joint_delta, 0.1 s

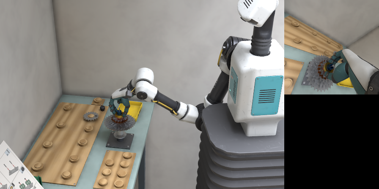R joints 14 3 113 -16 -90 25, 475 -299 151, 3 -2 -100, 86 -50 4, 31, tips 19 23 124, 23 70 125, 5 67 124, -10 42 56, -22 42 51. Torso joints 366. Base. Camera 494 1291 1208, -6 -85 -52, -100 7 0

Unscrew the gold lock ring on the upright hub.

R480571535659516405484t499533488i499482495m500486495r499502499l500500500 B500500500
